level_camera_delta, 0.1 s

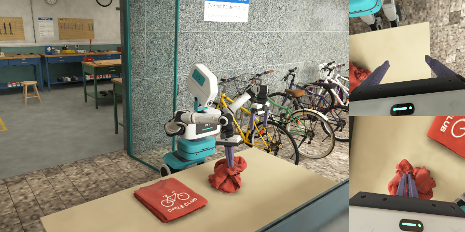R 327 750 1518, 17 98 -5, -83 17 53, 5. L 598 688 1991, 0 100 0, 81 0 58, 128. Base. Camera 1741, 1 30 95, 100 -2 0

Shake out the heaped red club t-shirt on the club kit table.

R503470509488491497495 B500500500
